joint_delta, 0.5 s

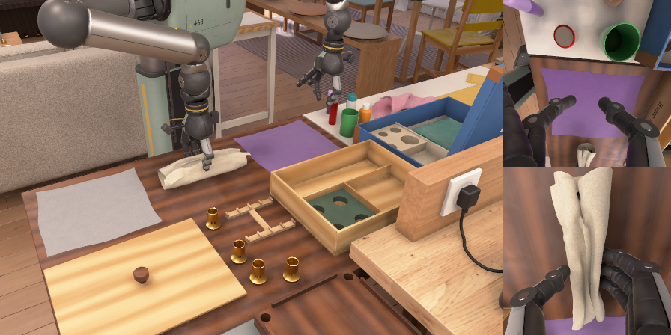R joints 105 57 -121 137 -71 -7 1, 355 -255 847, 0 1 -100, -97 26 0, 37, tips 0 -32 145, 23 24 146, 0 23 147, -23 22 147. L joints 115 39 -118 120 -65 13 -26, 452 160 925, -2 -9 -100, 97 -26 0, 30, tips 0 25 144, 23 -102 129, 0 -23 147, -23 -102 129. Torso joints 697. Base. Camera 1177 -901 1505, -58 60 -55, 72 70 0

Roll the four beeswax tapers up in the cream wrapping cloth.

R514504509508488517507485t500509498i500495500m500493498r500493498 Lt500500500i500500500m500500500r500500500 B500500500
